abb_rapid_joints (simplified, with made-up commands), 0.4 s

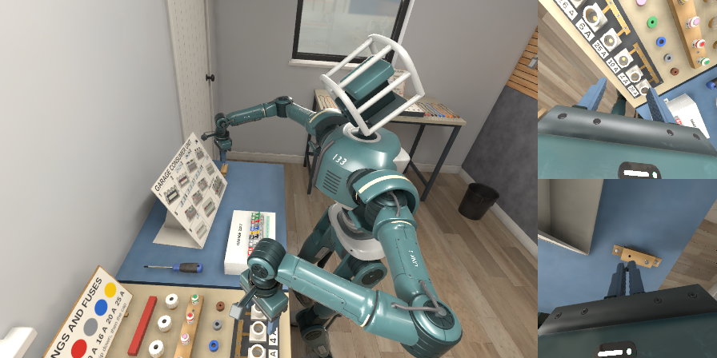R joints 79 73 -91 80 -91 78 -13, 451 -505 83, 0 0 -100, 34 -94 0, 8. L joints 84 78 -78 113 -89 95 -115, 391 376 193, 1 -1 -100, 51 -86 1, 70. Torso joints 448. Base. Camera 473 730 847, -17 -80 -58, -98 17 6
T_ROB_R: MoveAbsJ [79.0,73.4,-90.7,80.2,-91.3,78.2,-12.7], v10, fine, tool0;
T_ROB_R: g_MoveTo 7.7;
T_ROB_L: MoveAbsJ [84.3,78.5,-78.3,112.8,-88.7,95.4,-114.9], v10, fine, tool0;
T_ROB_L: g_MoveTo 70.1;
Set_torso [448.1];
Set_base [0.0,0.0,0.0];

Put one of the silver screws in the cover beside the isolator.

T_ROB_R: MoveAbsJ [85.7,74.2,-85.7,94.7,-91.2,90.2,-5.9], v300, fine, tool0;
T_ROB_R: g_MoveTo 0.0;
Set_base [-0.1,-0.2,0.0];
